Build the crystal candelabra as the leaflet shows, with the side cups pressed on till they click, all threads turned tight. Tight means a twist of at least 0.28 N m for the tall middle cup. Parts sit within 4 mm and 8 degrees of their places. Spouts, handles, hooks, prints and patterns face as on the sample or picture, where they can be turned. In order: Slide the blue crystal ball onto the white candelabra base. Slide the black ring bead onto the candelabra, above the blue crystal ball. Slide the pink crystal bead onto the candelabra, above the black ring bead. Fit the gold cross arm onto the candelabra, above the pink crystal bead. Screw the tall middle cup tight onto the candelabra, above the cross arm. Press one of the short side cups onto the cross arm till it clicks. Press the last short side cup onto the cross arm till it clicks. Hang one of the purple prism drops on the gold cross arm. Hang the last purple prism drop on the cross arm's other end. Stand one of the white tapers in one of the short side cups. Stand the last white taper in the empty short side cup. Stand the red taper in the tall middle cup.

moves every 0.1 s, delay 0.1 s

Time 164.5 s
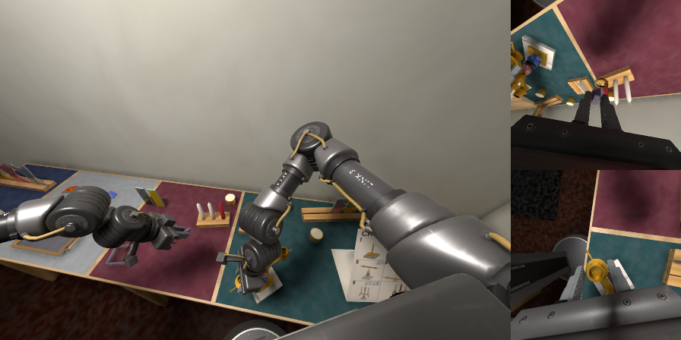C543 R487660288470595494480500598043e537565340 L439640319534587537427500568018e359567272

hold
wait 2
R501487500500500501500 L503504497504505503500
R502474501499501504500 L505508494508511507500
R505475502496502509500 L506510492511513508500
R508483502494504514500 L507510491511513508500
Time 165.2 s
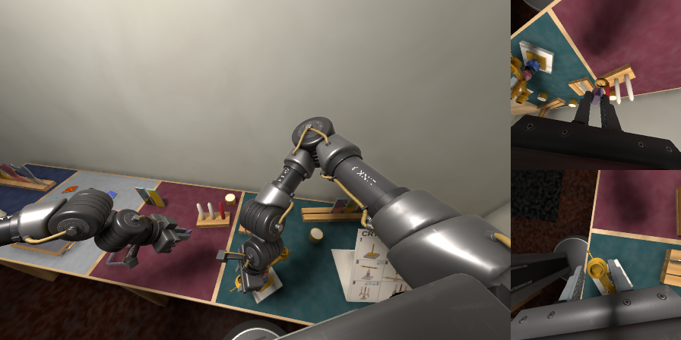C543 R487653288466594493480500598043e545561342 L440643318532586540434490575018e360570272

R511487503493504518500 L508509492511513509500
R513488504494504519500 L509508494511513509500
R514488504494505519500 L508509493511513509500
R513488503493505518500e587533472 L507509492511513509500
R513487502493504518500e580526465 L506508491510513508500
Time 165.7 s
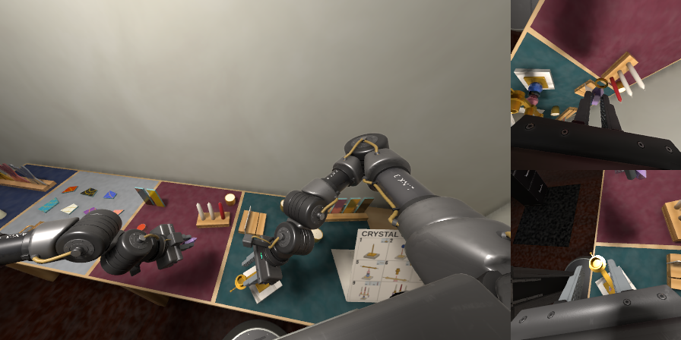C543 R493646290438577487488507599043e589578336 L444648314530582549458465584018e360579270

R513487502494504518500e572522461 L506508492510513508500
R515486502494505519500e564518457 L507508493511514508500
R517486503493505519500 L508508493511514509500
R518486503493505519500 L507507492511513509500
R518486502494505519500 L507507492511514508500
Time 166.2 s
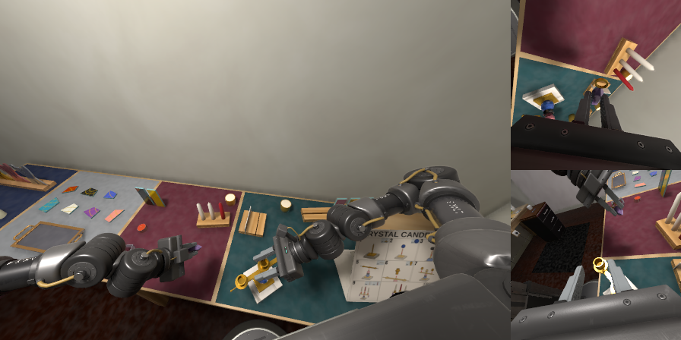C543 R502638292413548486493516598043e621586315 L448653309531576558489443581018e360592262

R519485501494505519500 L507507492511514508500
R519486501494504518500 L507507493511513508500
R521486501493504518500 L507507493512513509500
R521486501493504519500 L507506494512514509500
R522487500494505519500 L506506493511514509500e505522470
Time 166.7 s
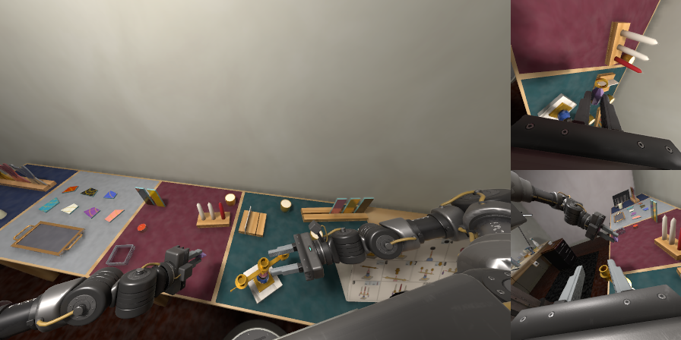C543 R513630293402515490494525597043e636585299 L452657306535569564518428567018e361608243

R523488500494505518500 L507506493511514509500e506519474
R524487500493504518500 L507506493511513509500e507518476
R524487500493504518500 L507506493511513508500e506514479
R525488501493505519500 L507507492511514509500e505511481
R525489501493505519500 L507506492511514509500e504509484
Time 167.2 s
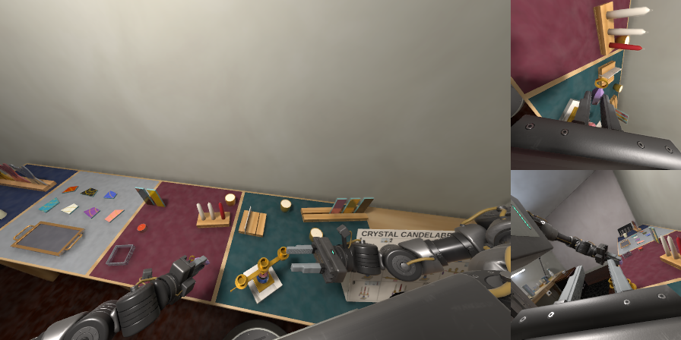C543 R525624293401485498493533594043e640587290 L455660302540563567542423548018e364616232

R526490500494505518500 L508506492511514509500e503507487
R524491500494504517500 L507506493511513508500e502505490
R515495499496502511500 L504504495507508505500e501503494
R504498499 Le500501497
hold
